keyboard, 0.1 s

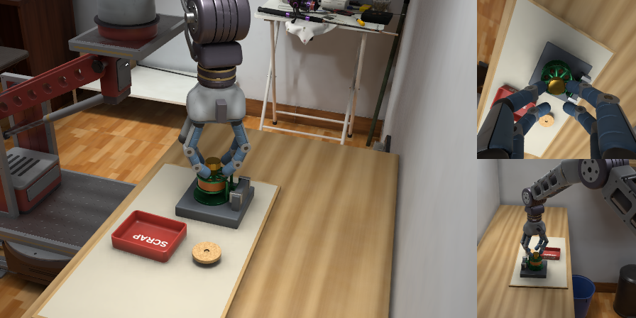R -22 453 752, 0 100 0, 98 0 21, 28, tips 19 -22 147, 18 22 147, -18 17 145, -18 -17 145. Base. Camera 561, 2 51 86, 100 -4 0

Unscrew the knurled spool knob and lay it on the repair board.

> a4 r1 w1 e13 x1
